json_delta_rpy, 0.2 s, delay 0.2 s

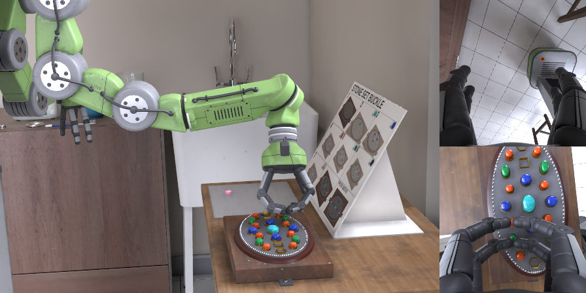R 419 -507 61, -21 -36 -91, -87 50 1, 1, tips 18 -9 131, 18 8 131, -18 8 131, -18 -8 131. L 277 426 87, 0 0 -100, 0 -100 0, 126, tips 18 74 147, 18 -74 147, -18 -74 147, -18 74 147. Base. Camera -367 -1688 541, 46 86 -23, 87 -48 -4

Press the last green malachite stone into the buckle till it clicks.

{"right": {"position": {"x": -1.5, "y": -1.8, "z": -9.0}, "grip": 0.00, "thumb": {"thumb_x": 0.0, "thumb_y": -0.2, "thumb_z": -1.1}, "index": {"index_x": 0.0, "index_y": -2.1, "index_z": -1.6}, "middle": {"middle_x": 0.0, "middle_y": -2.0, "middle_z": -1.9}, "ring": {"ring_x": 0.0, "ring_y": 2.6, "ring_z": -2.0}}, "left": {"position": {"x": -0.5, "y": 0.9, "z": -0.2}}}
